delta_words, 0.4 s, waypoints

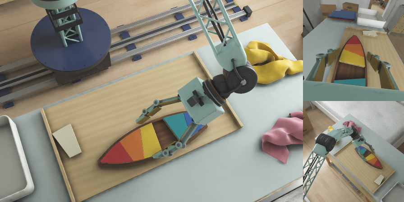R 34 942 340, -73 59 -35, -43 0 90, 118. Camera 1804, 3 89 45, 100 -4 0

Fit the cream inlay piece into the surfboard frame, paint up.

R left 85 up 27 near 1 tipaway 0 open 7
